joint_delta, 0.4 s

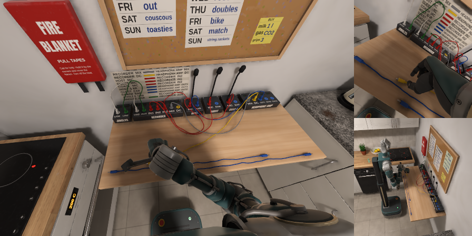R joints 13 14 -52 135 -3 -100 51, 352 66 991, -2 17 -98, 99 13 0, 7, tips 16 32 124, 15 62 126, 6 44 74, -10 40 66, -21 39 60. Torso joints 813. Base. Head -7 52. Camera 127 -10 1528, 62 -7 -78, -12 -99 0

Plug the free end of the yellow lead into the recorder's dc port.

R491507497491495521503501t500500500i499501500m500500500r500500500l500501500
